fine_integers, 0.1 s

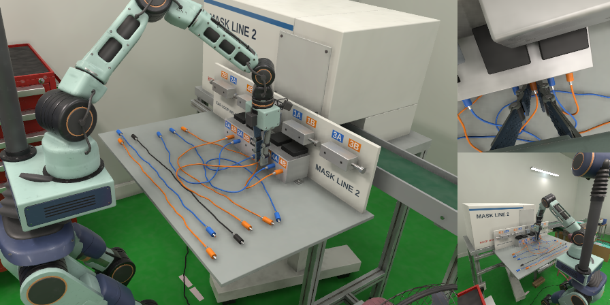R 577 -73 51, 8 0 -100, 2 -100 0, 15. Base. Camera -151 -991 696, 48 73 -48, 85 -53 5
57709,-7345,5123,31382,384,1296,1525,0,0,0

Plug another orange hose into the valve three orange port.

57536,-7351,5140,31381,378,1260,2963,-30,1,-1
